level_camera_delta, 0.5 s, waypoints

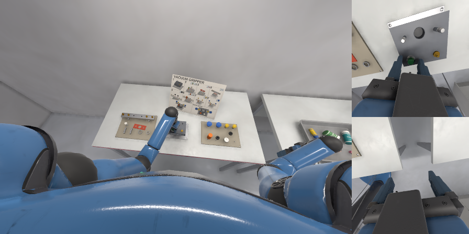R 689 744 168, 0 100 0, 99 0 -10, 94. L -25 798 370, 0 100 0, 86 0 -51, 42. Base. Head 6 59. Camera 894, 0 86 51, 100 0 0

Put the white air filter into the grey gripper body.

R500500500 L495482501500500500500 B500500500
